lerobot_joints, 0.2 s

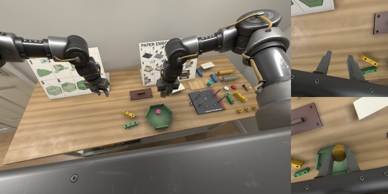R joints 93 25 -110 112 -71 -5 -4, 464 -173 129, 1 0 -100, 0 -100 0, 30. L joints 97 24 -114 104 -68 1 150, 506 187 146, 0 0 -100, -31 -95 0, 40. Torso joints 860. Base. Camera 119 -9 681, 53 -7 -85, -14 -99 0
{"right_j1.pos": 92.9, "right_j2.pos": 24.7, "right_j3.pos": -110.4, "right_j4.pos": 111.6, "right_j5.pos": -70.9, "right_j6.pos": -5.0, "right_j7.pos": -4.3, "right_grip.pos": 27, "left_j1.pos": 97.3, "left_j2.pos": 24.4, "left_j3.pos": -114.1, "left_j4.pos": 103.5, "left_j5.pos": -67.9, "left_j6.pos": 1.5, "left_j7.pos": 149.9, "left_grip.pos": 36, "t1.pos": 859.9, "forward.pos": 0.0, "left.pos": 0.0, "turn_left.pos": 0.0}

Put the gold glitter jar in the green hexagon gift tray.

{"right_j1.pos": 92.7, "right_j2.pos": 19.0, "right_j3.pos": -113.1, "right_j4.pos": 118.9, "right_j5.pos": -68.9, "right_j6.pos": -8.6, "right_j7.pos": 7.9, "right_grip.pos": 23, "left_j1.pos": 97.1, "left_j2.pos": 24.4, "left_j3.pos": -114.2, "left_j4.pos": 103.4, "left_j5.pos": -67.8, "left_j6.pos": 1.3, "left_j7.pos": 149.8, "left_grip.pos": 36, "t1.pos": 861.7, "forward.pos": 0.1, "left.pos": 0.0, "turn_left.pos": 0.0}
